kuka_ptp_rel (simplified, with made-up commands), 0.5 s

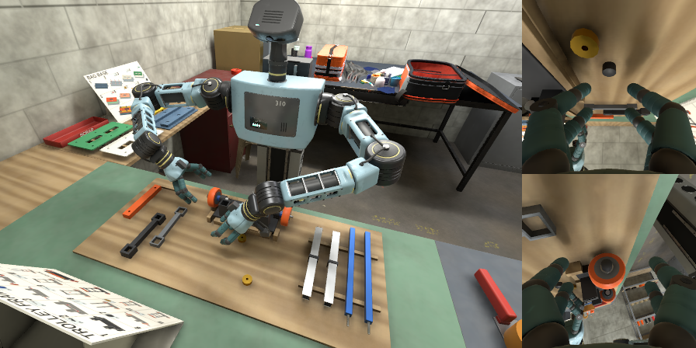R joints 55 82 -69 123 118 -69 -145, 330 -196 88, -21 60 -77, -97 -1 26, 99, tips 19 -58 131, 19 58 131, -19 58 131, -19 -58 131. L joints 84 33 -101 97 -73 43 53, 464 -35 66, -1 -63 -78, 100 -1 0, 44, tips 19 30 131, 19 -30 131, -19 -30 131, -19 30 131. Torso joints 671. Base. Camera 927 222 652, -78 -24 -58, -31 95 3

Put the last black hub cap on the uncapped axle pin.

R: GRIP(99.4)
L: PTP_REL {A1 -3.01, A2 -2.02, A3 -1.49, A4 -2.42, A5 -1.97, A6 -2.90, A7 -0.35}
L: GRIP(24.5)
L: SET_thumb({thumb_x 0.0, thumb_y -9.4, thumb_z -0.2})
L: SET_index({index_x 0.0, index_y 10.3, index_z -0.3})
L: SET_middle({middle_x 0.0, middle_y 10.5, middle_z -0.1})
L: SET_ring({ring_x 0.0, ring_y -11.2, ring_z 0.0})
